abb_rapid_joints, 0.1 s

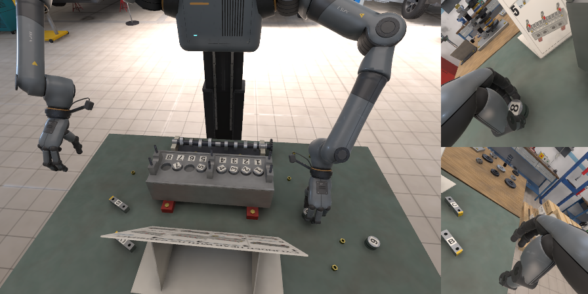R joints 84 99 -126 100 -124 13 -121, 473 -458 185, 1 1 -100, 99 -17 1, 61, tips 16 8 124, 27 85 125, 6 85 125, -13 40 66. L joints 45 68 -89 85 -158 22 -99, 503 336 20, 0 0 -100, -100 0 0, 28, tips 17 -26 123, 26 -70 125, 6 -70 124, -13 -40 64. Torso joints 832. Base. Camera 917 85 704, -72 -8 -69, -9 100 -2
T_ROB_R: MoveAbsJ [84.4,99.0,-125.9,99.8,-123.6,13.0,-120.8], vmax, fine, tool0;
T_ROB_R: g_MoveTo 60.5;
T_ROB_R: Set_thumb [16.2,7.9,123.6];
T_ROB_R: Set_index [27.0,84.9,124.7];
T_ROB_R: Set_middle [5.6,85.0,124.6];
T_ROB_R: Set_ring [-13.1,40.3,66.3];
T_ROB_L: MoveAbsJ [45.2,68.2,-88.7,85.1,-158.2,21.8,-98.9], vmax, fine, tool0;
T_ROB_L: g_MoveTo 27.6;
T_ROB_L: Set_thumb [17.4,-25.8,122.9];
T_ROB_L: Set_index [25.6,-69.8,124.6];
T_ROB_L: Set_middle [5.6,-70.2,123.9];
T_ROB_L: Set_ring [-13.2,-40.4,64.2];
Set_torso [832.1];
Set_base [0.0,0.0,0.0];

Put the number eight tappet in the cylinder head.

T_ROB_R: MoveAbsJ [84.4,98.9,-125.9,99.8,-123.6,13.0,-120.8], vmax, fine, tool0;
T_ROB_R: g_MoveTo 60.6;
T_ROB_R: Set_thumb [16.3,7.9,123.6];
T_ROB_R: Set_index [26.9,85.1,124.7];
T_ROB_R: Set_middle [5.6,85.2,124.6];
T_ROB_R: Set_ring [-13.3,40.2,65.7];
T_ROB_L: MoveAbsJ [45.2,68.1,-88.8,85.0,-158.1,21.8,-98.9], vmax, fine, tool0;
T_ROB_L: g_MoveTo 12.6;
T_ROB_L: Set_thumb [18.3,-41.7,119.4];
T_ROB_L: Set_index [24.6,-60.7,122.5];
T_ROB_L: Set_middle [5.6,-61.1,121.9];
T_ROB_L: Set_ring [-13.2,-40.4,61.4];
